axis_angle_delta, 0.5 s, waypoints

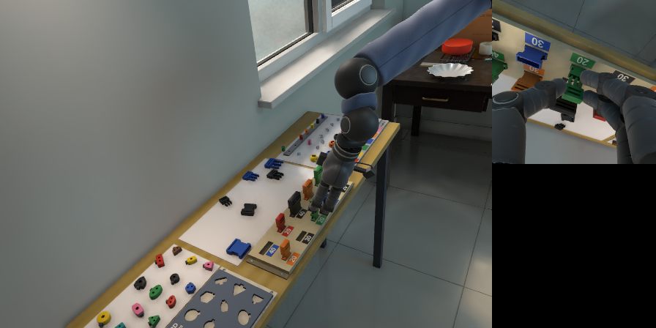R 634 -300 80, 40 -3 -92, -25 96 -14, 19, tips 0 -21 176, 15 17 177, -15 22 179. Base. Camera 304 387 691, 53 -66 -53, -83 -54 -16

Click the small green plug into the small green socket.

position: 0.1 0.0 -1.2; rotation: 0.60 0.26 -0.76 0.7; gripper: 0.4; thumb: 0.0 0.5 -0.2; index: 0.0 -0.1 -0.1; middle: 0.0 -0.8 -0.2
base: 0.0 0.0 0.0
